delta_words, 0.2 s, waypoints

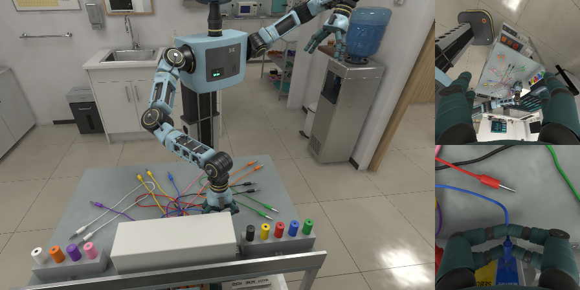R 3 691 553, 2 100 -7, 99 -1 16, 0, tips 19 -4 106, 19 5 106, -19 11 107, -19 -11 107. L 409 248 977, -33 91 -23, 57 0 -82, 112, tips 19 66 131, 19 -66 131, -19 -66 131, -19 66 131. Base. Camera 734, 0 57 82, 100 1 0

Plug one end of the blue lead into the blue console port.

R right 2 up 1 near 13 tipaway 0t500514487i500480478m500477476r500522477 L right 0 tipaway 0
